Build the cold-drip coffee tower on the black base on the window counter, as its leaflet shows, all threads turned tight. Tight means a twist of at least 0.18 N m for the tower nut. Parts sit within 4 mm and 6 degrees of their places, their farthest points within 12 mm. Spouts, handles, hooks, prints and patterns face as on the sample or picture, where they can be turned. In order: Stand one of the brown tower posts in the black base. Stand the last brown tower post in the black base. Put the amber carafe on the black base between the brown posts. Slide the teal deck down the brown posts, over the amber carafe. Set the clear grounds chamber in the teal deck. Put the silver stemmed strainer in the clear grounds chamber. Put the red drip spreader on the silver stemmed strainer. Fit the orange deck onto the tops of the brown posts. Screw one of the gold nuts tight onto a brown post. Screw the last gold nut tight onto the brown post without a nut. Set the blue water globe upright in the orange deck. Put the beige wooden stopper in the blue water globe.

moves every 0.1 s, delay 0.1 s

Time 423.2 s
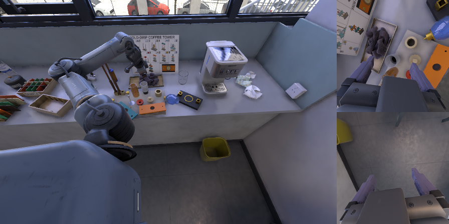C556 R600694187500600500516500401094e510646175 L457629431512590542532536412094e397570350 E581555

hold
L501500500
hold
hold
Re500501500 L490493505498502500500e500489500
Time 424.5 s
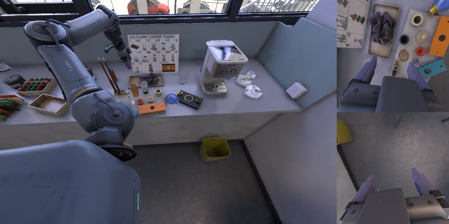C556 R600693187500600500516500401094e510646175 L425609439511597520512519402069e407536351 E581555

L456476495493506504488e525475506
L455476493493507505500e528482510
L457477493493507504489e531487513
L457478493493506504500
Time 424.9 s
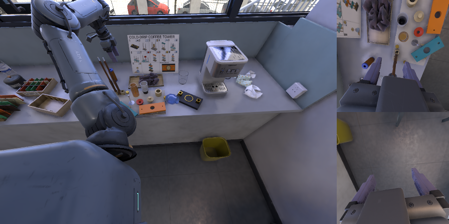C556 R600693187500600500516500401094e510646175 L405599436506599508501508400046e419528355 E581555

L459481493494506505495
L468490494495505504500
L478497495496503503500
L489501497
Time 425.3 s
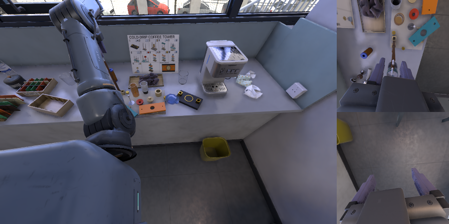C556 R600693187500600500516500401094e510646175 L391593434500600500493500400041e428530361 E581555

hold
hold
L500500501
hold
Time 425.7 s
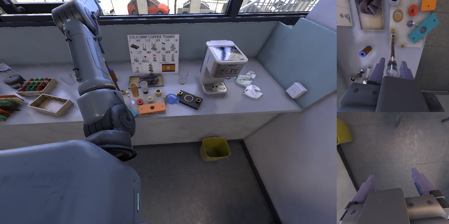C556 R600693187500600500516500401094e510646175 L390593434500600500493500400041e428530361 E581555

L500500500
L500502499
L500513499
L501524500
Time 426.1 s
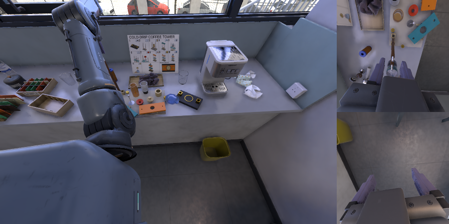C556 R600693187500600500516500401094e510646175 L390596433500600500493500400041e426531361 E581555

L501528500
L501528500
L500526500
L500522500500501500460
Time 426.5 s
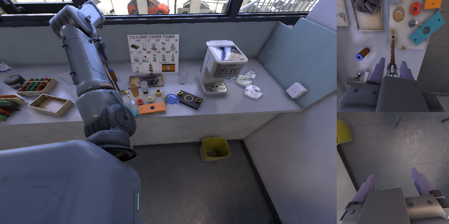C556 R600693187500600500516500401094e510646175 L390608433500600500493500400041e422535361 E581555

L500513500
L500506500
hold
hold
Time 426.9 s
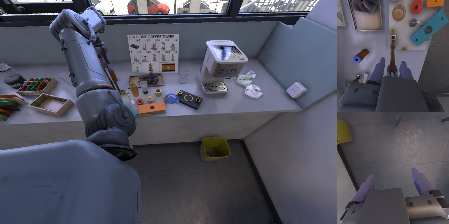C556 R600693187500600500516500401094e510646175 L390612433500600500493500400025e420536361 E581555

hold
hold
hold
hold
L500486500
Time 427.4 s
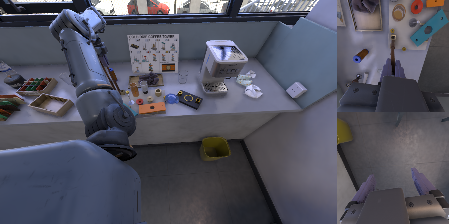C556 R600693187500600500516500401094e510646175 L390612433500600500493500400011e420536361 E581555

L500470500
L499458500
L500451500
L503449500500499500500
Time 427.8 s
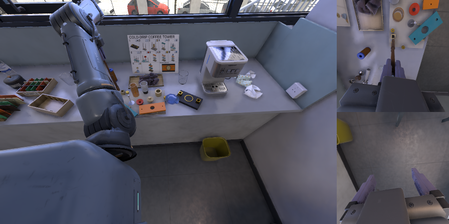C556 R600693187500600500516500401094e510646175 L390594433500600500493500400011e427530361 E581555

L508450499500498500500
L520457497500497500500
L533467494500494500500
L543482492500492499500
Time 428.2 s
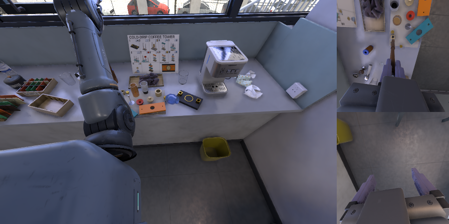C556 R600693187500600500516500401094e510646175 L399575432499600500498500400011e436522359 E581555

L549493492500492499500e508475485
L551501491499492499500e501474480
L551504491499491500500e498477478
L551505491500491500500e497483482
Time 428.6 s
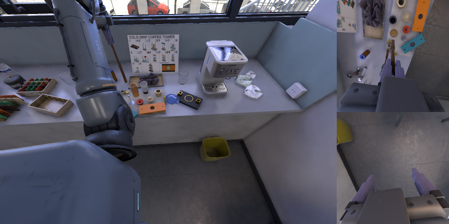C556 R600693187500600500516500401094e510646175 L421575428499600500512500401011e437511351 E581555

L552504491500492499500e497488487
L551504491500492499500e498493493
L551505492500491499500e501495495
L551505492500491499500e505496497
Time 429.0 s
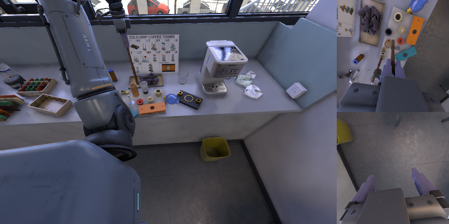C556 R600693187500600500516500401094e510646175 L444577424500600500525500403011e437507347 E581555

L551505491500491500500e507498501
L551505491500491500500
L551505492500491499500
L550505492500492499500e515501505
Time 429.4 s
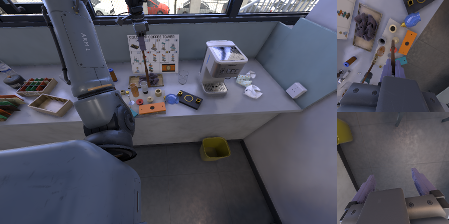C556 R600693187500600500516500401094e510646175 L467579421500600501538501407011e440507348 E581555

L550505491499492500500e521498503
L551504491500491500500e522500506
L551505492500491499500e521504508
L551505492500491499500
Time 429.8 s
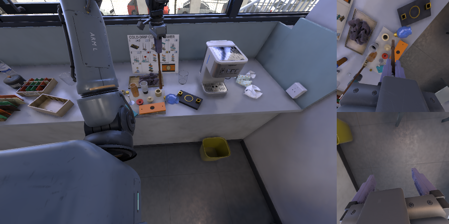C556 R600693187500600500516500401094e510646175 L490581417500600500550500413011e450507351 E581555

L551505492500491500500
L551504492500492500500
L550505491500492499500
L550505491500491499500
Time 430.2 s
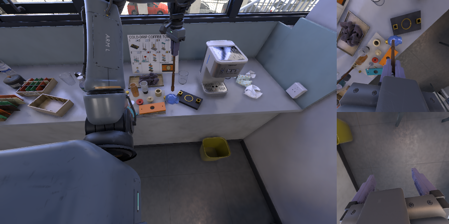C556 R600693187500600500516500401094e510646175 L513583413500600500561500421011e464510354 E581555

L551505492500491499500
L552504492500492499500
L551505492500492500500
L550507492500491500500
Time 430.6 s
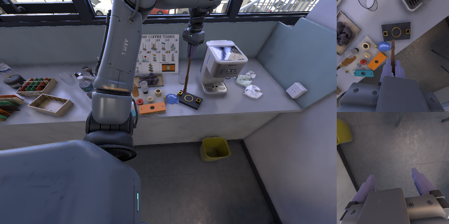C556 R600693187500600500516500401094e510646175 L535585409500600500571500430011e482514353 E581555

L550509492500491499500
L547514492500492499500
L541520493500494500500
L526522496500496500500
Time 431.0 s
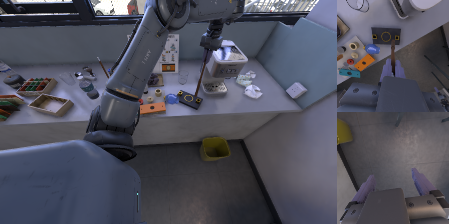C556 R600693187500600500516500401094e510646175 L556592406500600500579500439011e501523350 E581555

L512521498
L504512500501499499500
hold
L500499501500500500500
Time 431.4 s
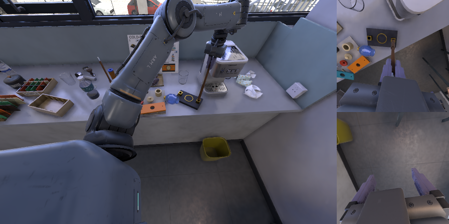C556 R600693187500600500516500401094e510646175 L560597405501600501580500441011e502525351 E581555

L500500500
hold
hold
L500501502
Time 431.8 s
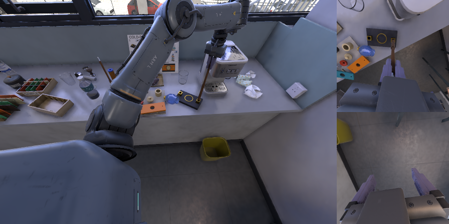C556 R600693187500600500516500401094e510646175 L560598405500600500580500440011e502526351 E581555

L501503504
L501505503
L501506501
L500507500
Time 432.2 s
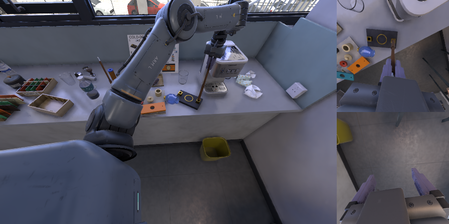C556 R600693187500600500516500401094e510646175 L560600406500600500580500440011e503527351 E581555

L500507500
L500506500
L500507500
L500509500
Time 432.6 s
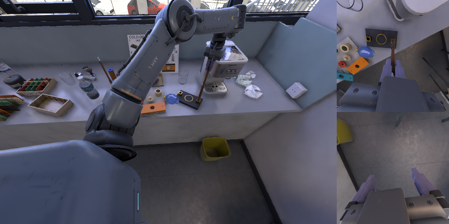C556 R600693187500600500516500401094e510646175 L560602406500600500580500440011e503528352 E581555

L499510499
L499511499501500499500
L500511499
L500511499
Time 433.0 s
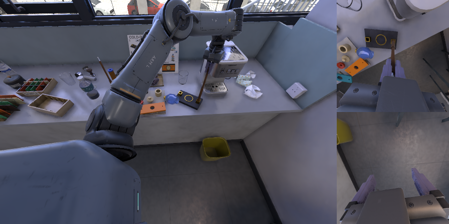C556 R600693187500600500516500401094e510646175 L560606406501600501580500440011e501529354 E581555

L499511499
L498511499
L498512498
L497513498
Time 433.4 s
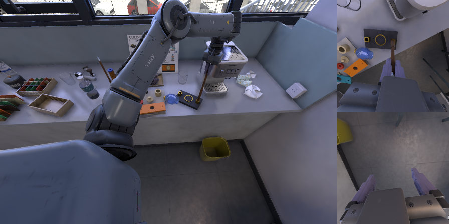C556 R600693188500600500516500401094e510646175 L560608405501600501580500440011e500529355 E581555

L497513498
hold
hold
L498506499
L499500499
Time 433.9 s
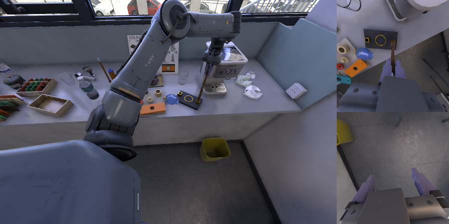C556 R600693187500600500516500401094e510647175 L560608405501600501580500440011e499529355 E581555

L500499500
hold
hold
hold
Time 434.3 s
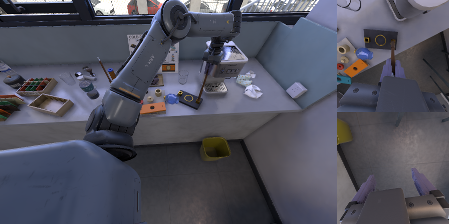C556 R600693187500600500516500401094e510646175 L560608405501600501580500440011e500529355 E581555

hold
L500500499500500501529
hold
hold
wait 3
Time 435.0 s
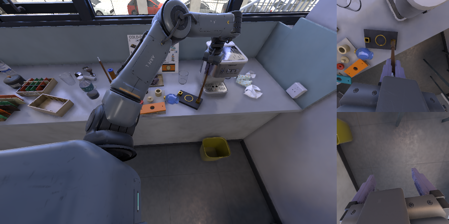C556 R600693187500600500516500401094e510646175 L560608405501600501580500440011e500529355 E581555

hold
hold
hold
hold
hold
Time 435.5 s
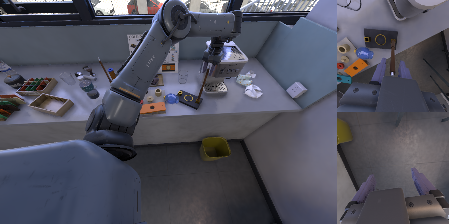C556 R600693187500600500516500401094e510646175 L560608405500600501580500440040e500529355 E581555

hold
L500498500
L500485500
L500470501
L498458501
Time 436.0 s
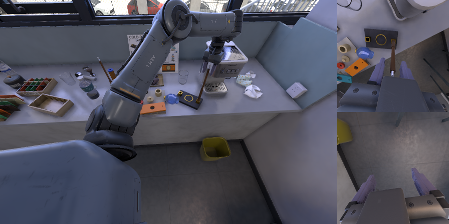C556 R600693187500600500516500401094e510646175 L560603405500600501580500440040e502527353 E581555

L494452501e505480482
L481456503500502500500
L467464505500503500500
L456478507499504500500
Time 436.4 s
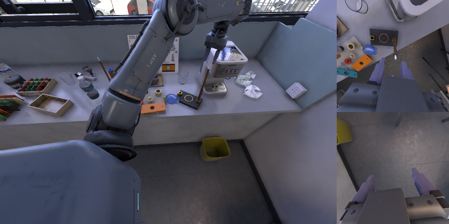C556 R600693187500600500516500401094e510646175 L554584406501600501579500439040e498517348 E581555

L450490508499505501500
L448499508500505501500
L448502507500505500500
L448504508500506500500e453491505
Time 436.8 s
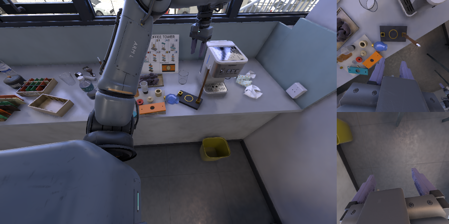C556 R600693187500600500516500401094e510646175 L532580410501600501574500433040e476511352 E581555

L448504508500506501500e459490499
L447503508500505501500e461493498
L448503508500505500500e462496498
L448503508500505500500
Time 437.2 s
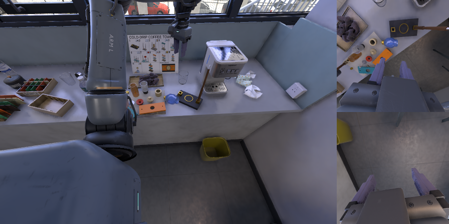C556 R600693187500600500516500401094e510646175 L508582413501600501568500427040e458508352 E581555

L447503508500505501500
L447503508500505501500
L448503509500505501500
L448503509500505501500
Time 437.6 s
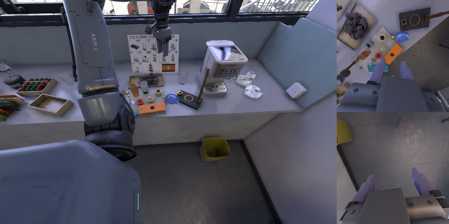C556 R600693187500600500516500401094e510646175 L484583417501600500562500422040e444508350 E581555

L448503508500505500500
L448504508500505500500
L448504508500505501500
L448503508500505501500
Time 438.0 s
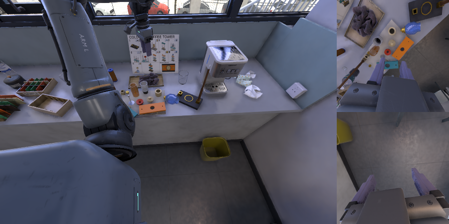C556 R600693187500600500516500401094e510646175 L461585421501600500556500417040e435508347 E581555

L448502509500505500500
L448503509500506500500
L447503508500506501500
L448504508500505501500
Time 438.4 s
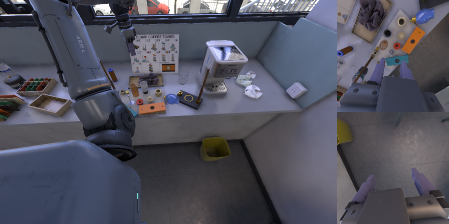C556 R600693187500600500516500401094e510646175 L437586424501600500548499412040e431510347 E581555

L448504508501505500500
L448503508501505500500
L448503508500505501500
L448504509500505501500
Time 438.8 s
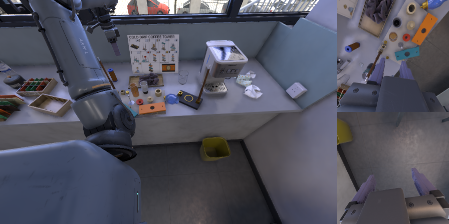C556 R600693187500600500516500401094e510646175 L414588428501600500541500409040e429514350 E581555

L448504509500505500500
L449505508500505500500
L453507507500505501500
L464511506501503501500
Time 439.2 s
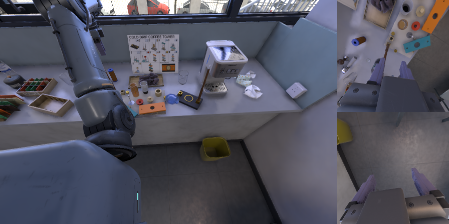C556 R600693187500600500516500401094e510646175 L391590432501600499533499406040e427525357 E581555

L476512504501502500500
L488508502
L497503501500500501500
hold
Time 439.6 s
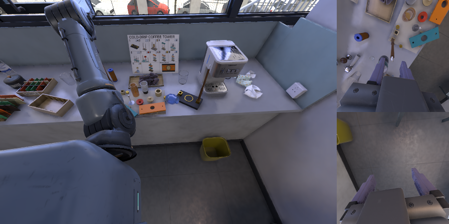C556 R600693187500600500516500401094e510646175 L382593433501600500531500405040e425530359 E581555

hold
L501512500
L501524501
L501528500
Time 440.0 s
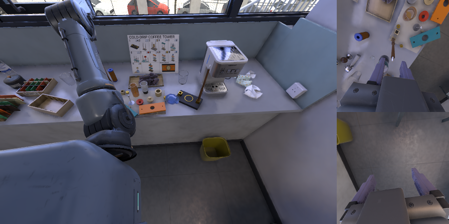C556 R600693187500600500516500401094e510646175 L382597433500600500531500405040e423531359 E581555

L500527500
L500525500
L500522500500500500460
L499513500
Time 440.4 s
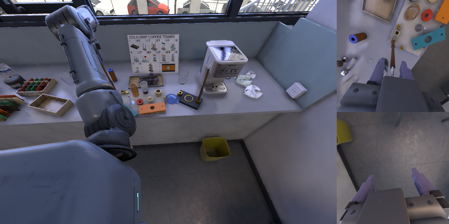C556 R600693187500600500516500401094e510646175 L382609433500600500531500405040e420535360 E581555

L499506500
hold
hold
hold
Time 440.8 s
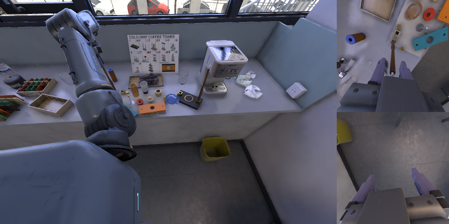C556 R600693187500600500516500401094e510646175 L382612433500600500531500405023e420535360 E581555

hold
hold
hold
L500485501
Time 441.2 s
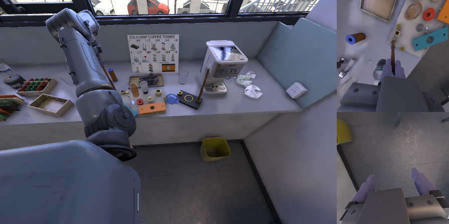C556 R600693187500600500516500401094e510646175 L382612433500600500531500405011e420535360 E581555

L500469500
L501457500
L503452497500499500500
L510452490500497500500
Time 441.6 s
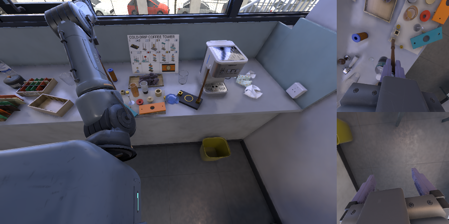C556 R600693187500600500516500401094e510646175 L383594433500600500531500405011e425529359 E581555

L518459481500495499500
L527475473500493499500
L536490468499491500500e493461461
L543498471499490500500
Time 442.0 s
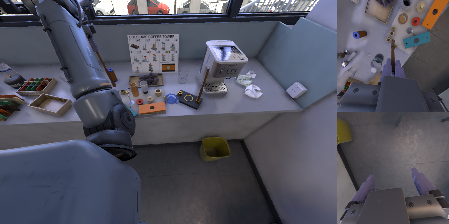C556 R600693187500600500516500401094e510646175 L394582422500600500541501409011e425512346 E581555

L548502478499489499500e484487473
L551503486499489499500e484499487
L552502493499490500500e491503495
L553502498500490500500e501500501
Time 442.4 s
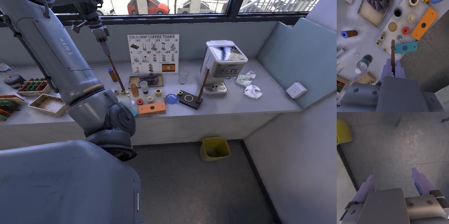C556 R600693187500600500516500401094e510646175 L416583415499600500555500417011e419509339 E581555

L554503502500490499500e509498504
L553503504500490499500e513499509
L553503505500490499500
L552503506500490500500
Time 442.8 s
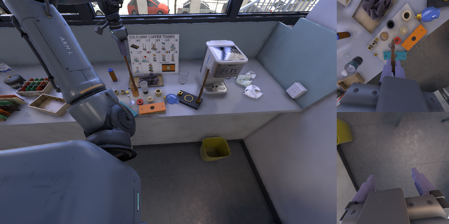C556 R600693187500600500516500401094e510646175 L440584417500600500568500426011e424509342 E581555

L552503507500490500500e524499514
L552502507500490499500e527498513
L553502506500491499500
L552503506500491500500
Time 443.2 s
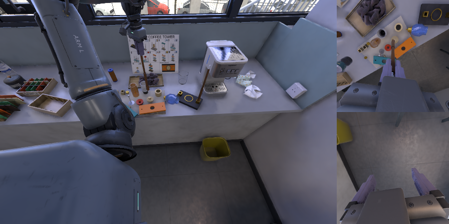C556 R600693187500600500516500401094e510646175 L464585420500600500578500437011e435509349 E581555

L552503506500490500500e532503513
L552502506500490499500e536501510
L552502506500490499500e537504510
L552502507500490500500
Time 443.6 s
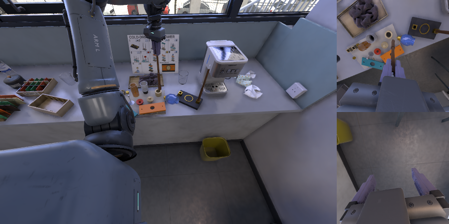C556 R600693187500600500516500401094e510646175 L487586422500600500587500450011e452511354 E581555

L552503507500491500500
L552504506501491499500
L552506506501490499500
L549512506500491500500
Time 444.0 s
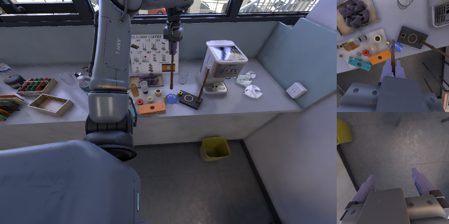C556 R600693187500600500516500401094e510646175 L510588425500600500593500464011e471516358 E581555

L543518505500492500500
L528521504500495499500
L513521502500498499500
L504513501
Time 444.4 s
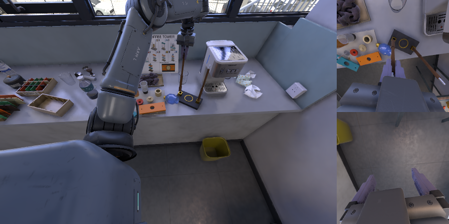C556 R600693187500600500516500401094e510646175 L524597427500600499596500472011e482524360 E581555

hold
hold
hold
L499503501
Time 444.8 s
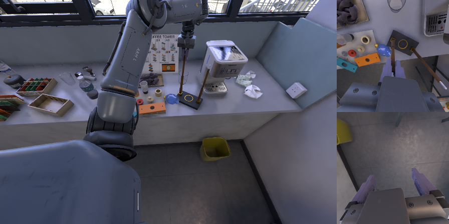C556 R600693187500600500516500401094e510646175 L524597427501600500596499472011e482524360 E581555

L499505502
L499507501
L499507500
L500506500
